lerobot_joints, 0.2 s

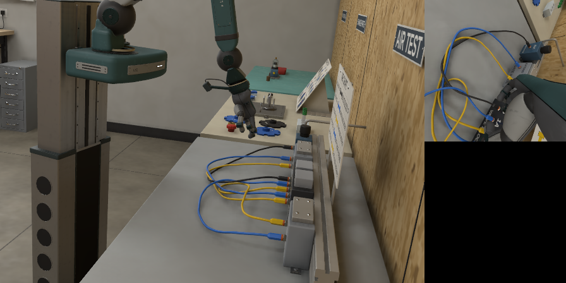R joints -18 37 130 -12 -78, 474 106 176, 39 -49 -78, 14 87 -48, 29, tips 16 16 107, 16 77 108, 6 43 74. Torso joints 857. Base. Camera 978 -1271 582, -39 88 -28, 90 43 9
{"j1.pos": -18.3, "j2.pos": 37.4, "j3.pos": 130.2, "j4.pos": -12.3, "j5.pos": -77.9, "grip.pos": 30, "thumb_x.pos": 16.0, "thumb_y.pos": 16.2, "thumb_z.pos": 106.8, "index_x.pos": 16.3, "index_y.pos": 77.3, "index_z.pos": 107.8, "middle_x.pos": 6.2, "middle_y.pos": 43.3, "middle_z.pos": 73.8, "t1.pos": 857.1, "forward.pos": 0.0, "left.pos": 0.0, "turn_left.pos": 0.0}

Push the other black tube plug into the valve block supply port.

{"done": true}
